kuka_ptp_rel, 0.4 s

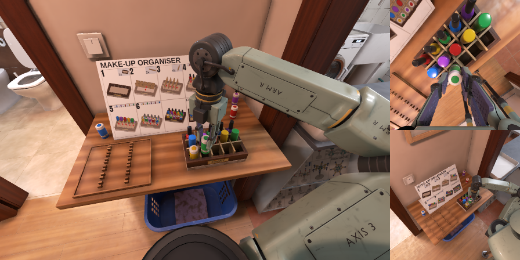R joints 72 108 -63 124 -60 101 92, 566 -28 122, 0 0 -100, -54 -84 0, 28. Torso joints 542. Base. Camera 238 1 476, 72 1 -70, 1 -100 0

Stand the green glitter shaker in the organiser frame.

PTP_REL {A1 0.32, A2 -1.81, A3 -3.40, A4 2.78, A5 -3.19, A6 -2.53, A7 0.65}
GRIP(19.7)
